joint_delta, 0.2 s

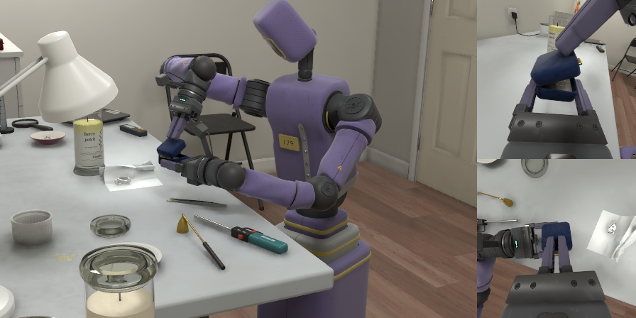R joints 127 51 -90 119 80 -86 -111, 436 -138 161, 57 0 -82, 0 -100 0, 6. L joints 60 8 -41 79 109 -52 115, 440 -130 97, 0 -100 0, -100 0 0, 54. Torso joints 157. Camera 1569 1003 575, -74 -61 -28, -64 77 2

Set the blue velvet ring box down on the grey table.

R492513497535491501522502 L500500500500500500500492
